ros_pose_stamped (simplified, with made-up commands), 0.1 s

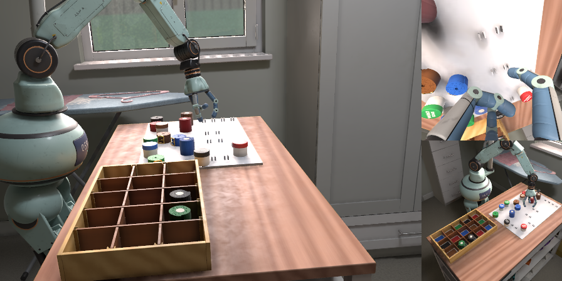R 508 155 100, 18 -20 -96, 67 -70 26, 57, tips 0 28 102, 36 20 147, -35 20 147. Base. Camera 441 -1333 475, 6 95 -30, 100 -8 -4
pose: {position: {x: 0.5084, y: 0.1549, z: 0.1002}, orientation: {x: 0.920, y: 0.369, z: 0.045, w: 0.125}}
gripper: {position: 0.0573}
thumb: {thumb_x: 0.0000, thumb_y: 0.0282, thumb_z: 0.1019}
index: {index_x: 0.0356, index_y: 0.0205, index_z: 0.1469}
middle: {middle_x: -0.0353, middle_y: 0.0203, middle_z: 0.1470}
base: {forward: 0.0000, left: 0.0000, turn_left: 0.000}

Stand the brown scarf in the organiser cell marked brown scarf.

pose: {position: {x: 0.4967, y: 0.2089, z: 0.1002}, orientation: {x: 0.920, y: 0.369, z: 0.046, w: 0.122}}
gripper: {position: 0.0578}
thumb: {thumb_x: 0.0000, thumb_y: 0.0283, thumb_z: 0.1019}
index: {index_x: 0.0353, index_y: 0.0210, index_z: 0.1469}
middle: {middle_x: -0.0356, middle_y: 0.0200, middle_z: 0.1472}
base: {forward: 0.0001, left: 0.0000, turn_left: 0.000}
